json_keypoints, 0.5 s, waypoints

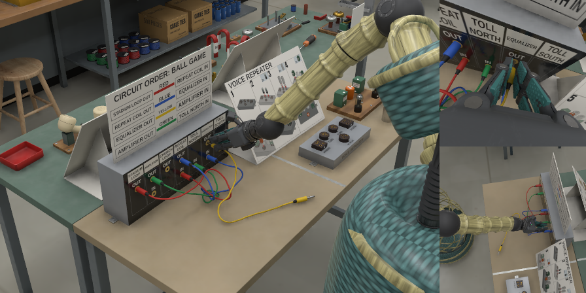R 906 -276 136, 81 15 -57, 19 -98 0, 13. Camera -275 743 1139, 63 -55 -55, -66 -75 0
{"arm": {"points": [808.9, -293.9, 205.1, 902.6, -259.5, 136.3, 908.8, -292.4, 136.5]}}

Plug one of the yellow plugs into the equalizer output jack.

{"arm": {"points": [818.8, -292.9, 188.3, 923.7, -263.5, 136.9, 927.3, -283.2, 137.0]}}
